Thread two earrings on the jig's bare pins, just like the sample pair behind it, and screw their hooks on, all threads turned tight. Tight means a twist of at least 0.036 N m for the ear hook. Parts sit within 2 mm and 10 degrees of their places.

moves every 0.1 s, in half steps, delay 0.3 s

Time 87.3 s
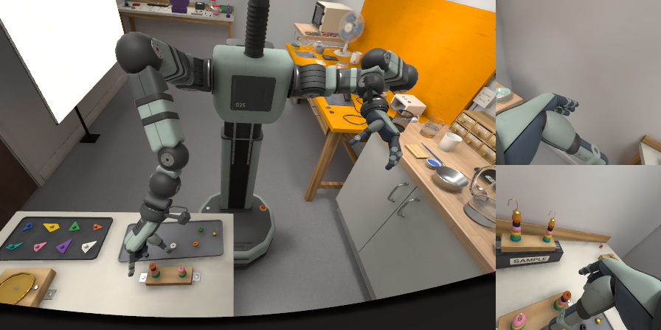C543 R455642314520595474420500439059t513490603i513586605m506537562r492533555e450543382 L586580357443552437423492563080t513510603i518411604m503411605r489410602e640565443

R475522542520524512500t500511501i500491500
R471544551525530515500t499512500i499491499
R471558551526532513500t499511500i499490500
R473558543522528511500t500511500i500489500
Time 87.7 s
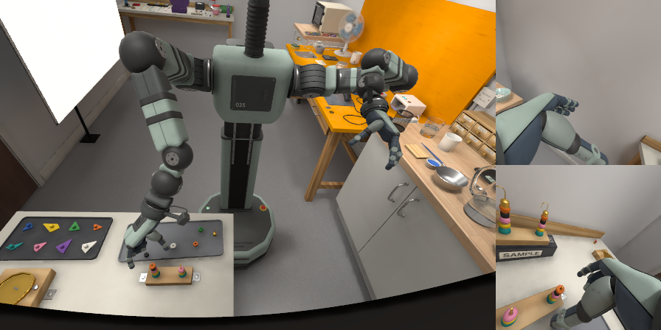C543 R452642318513597479416500446048t513496604i513578606m506537562r492533555e452543382 L586580357443552437423492563080t513510603i518411604m503411605r489410602e640565443

R479546532517520508500t500511500i500489500
R485530523511514504500t500510500i500489500
R491514514506506501500t500510500i500494500
Rt500509500i500494500
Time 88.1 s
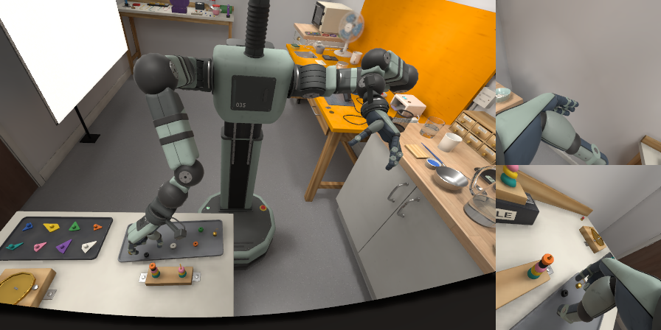C543 R446655328501600496406500466029t512510604i512566606m506537562r492533555e458551377 L586581357443552437423492563080t513510603i518411604m503411605r489410602e640565443

Rt500501500i500495499
Rt500505499i501490498m500500498r500501499
Rt500501500i500499500m499500500r500500501
Rt500501500i500501500r500500501
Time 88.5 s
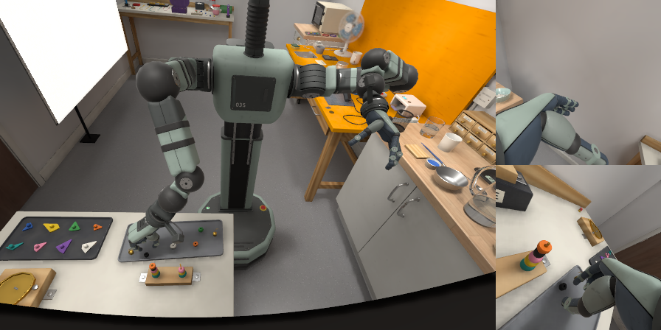C543 R445657331500600499405500470014t513521605i513557606m506537562r492533555e459555376 L586580357443552437423492563080t513510603i518411604m503411605r489410602e640565443

Rt500504499i500498499r500500499
Rt500501500i500502500m500500501r500501500
Rt500503500i500498500r500500499
Rt501506499i501495499m500500498r500500499
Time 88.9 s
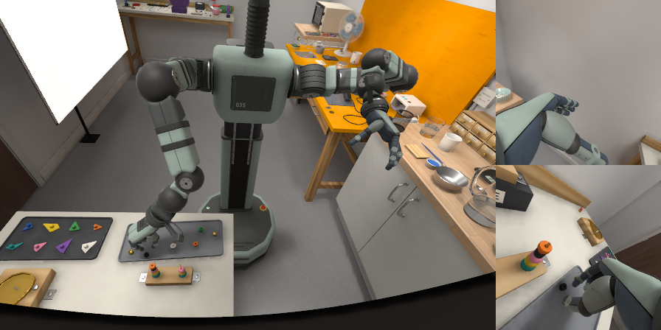C543 R445657331500600499405500470008t513523604i513552604m505537562r492534555e459555376 L586580357443552437423492563080t513510603i518411604m503411605r489410602e640565443

Rt501510498i501490498m500500497r500500498
R498502500t500498501i500504501m500500501r500500501
R493512494t499495501i499507502m500500502
R490524490
R493524493
R496520499
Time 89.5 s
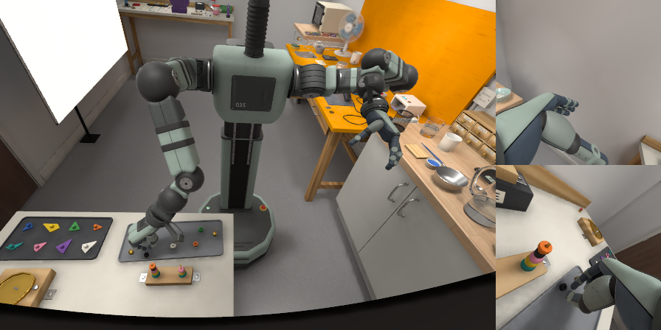C543 R445658330500600499405500470000t513530603i514547604m505536560r492534554e459555376 L586580357443552437423492563080t513510603i518411604m503411605r489410602e640565443

R498508502500502500500
R497502504
R497500504500500500500
hold
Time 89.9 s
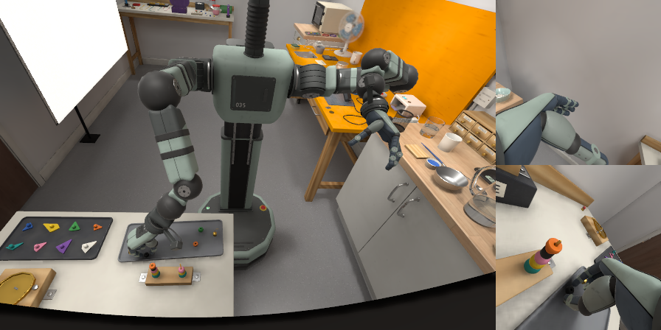C543 R444662329500600500405500470009t512524604i513554606m505537562r492534555e460560374 L586580357443552437423492563080t513510603i518411604m503411605r489410602e640565443

Rt500501500i500498500
Rt500505500i500495500
Ri500494500
Ri500494500
R500500502t500504500i501493500
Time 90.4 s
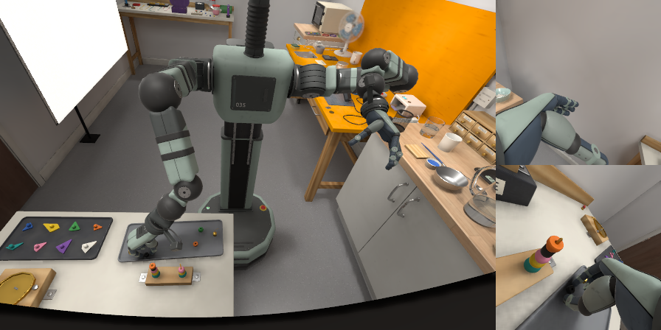C543 R444663329500600500405500470009t512524604i513554606m505537562r492534555e460560374 L586580357443552437423492563080t513510603i518411604m503411605r489410602e640565443

Rt501503499i501495498
Rt501507498i502491497m500500498r500500498
Rt501512496i502488495m500500497
Rt501510497i501491497r500500497
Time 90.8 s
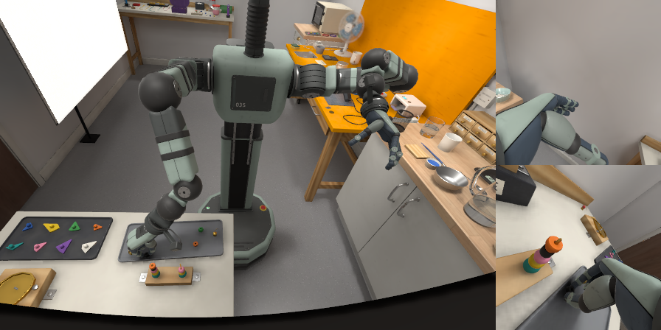C543 R444663329500600500404500470003t512527605i513550607m505537562r492534555e460560374 L586580357443552437423492563080t513510603i518411604m503411605r489410602e640565443

Rt501506498i501495498m500500497
Rt501504499i501496498m500500497r500500498
Rr500500498
Rm500500498
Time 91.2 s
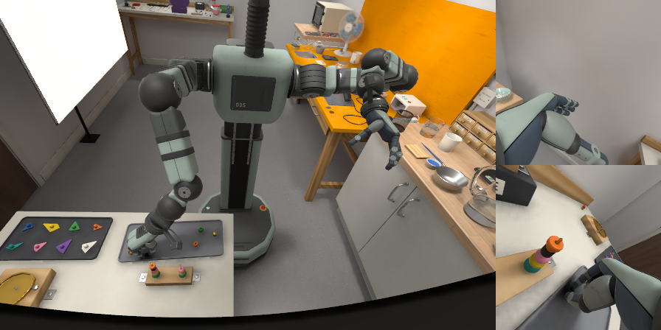C543 R444663329500600500404500470001t512528604i513548606m505537560r492534553e460560374 L586580357443552437423492563080t513510603i518411604m503411605r489410602e640565443

R498496502r500501498
R500478502
R502454500
R513426495500496500500
